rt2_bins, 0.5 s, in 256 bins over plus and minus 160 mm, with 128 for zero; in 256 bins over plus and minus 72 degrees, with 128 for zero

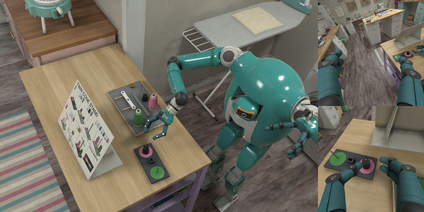R 550 -200 922, 79 6 -61, 14 -99 7, 40, tips 0 -29 145, 12 28 147, -12 28 147. L 355 298 1314, 90 -24 -37, -35 -89 -28, 126, tips 0 75 145, 12 -74 147, -12 -74 147. Base. Camera 1137 537 2207, -43 -51 -75, -81 58 7

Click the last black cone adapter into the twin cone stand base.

0 77 96 198 122 141 124 168 128 127 128 128 130 128 128 129 128 128 128 128 128 128 128 0 128 128 128 128 128 128 128 128 128 128 128 128
